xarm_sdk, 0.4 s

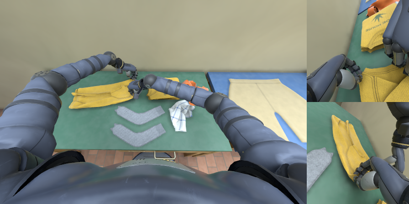R 520 152 848, 5 9 -99, 47 88 10, 0, tips 17 45 122, 22 59 126, 5 52 123, -12 52 122, -27 54 110. L 668 185 849, -1 1 -100, -53 84 1, 0, tips 17 -43 122, 21 -58 125, 4 -56 124, -12 -53 122, -27 -54 109. Base. Head 3 58. Camera 119 4 1409, 53 3 -85, 5 -100 0
right.set_servo_cartesian([520.4, 152.0, 847.8, 174.0, 0.1, 151.9])
right.set_gripper_position(0)
right.move_thumb(16.9, 45.3, 121.7)
right.move_index(21.7, 59.2, 125.7)
right.move_middle(4.5, 51.7, 123.0)
right.move_ring(-12.4, 51.9, 121.7)
right.move_little(-27.4, 53.9, 109.5)
left.set_servo_cartesian([667.7, 185.4, 848.8, 179.3, -0.2, -147.7])
left.set_gripper_position(0)
left.move_thumb(17.3, -43.5, 121.6)
left.move_index(21.0, -57.6, 125.1)
left.move_middle(4.3, -55.8, 124.3)
left.move_ring(-12.3, -52.6, 121.9)
left.move_little(-27.5, -54.4, 109.2)
base.move(0.0, 0.0, 0.0)
head.move(3.0, 58.1)

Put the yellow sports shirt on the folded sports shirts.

right.set_servo_cartesian([520.8, 129.4, 881.4, 174.1, 0.1, 151.9])
right.set_gripper_position(4)
right.move_thumb(17.7, 57.4, 116.6)
right.move_index(20.5, 45.8, 120.6)
right.move_middle(4.6, 51.9, 123.4)
right.move_ring(-12.4, 51.2, 121.7)
right.move_little(-27.9, 53.5, 109.5)
left.set_servo_cartesian([673.3, 159.2, 882.0, 180.8, -0.2, -148.0])
left.move_thumb(17.7, -55.8, 116.4)
left.move_index(19.9, -45.9, 121.2)
left.move_middle(4.7, -52.6, 122.6)
left.move_ring(-12.3, -51.6, 121.8)
left.move_little(-27.5, -53.4, 109.2)
head.move(2.8, 58.1)
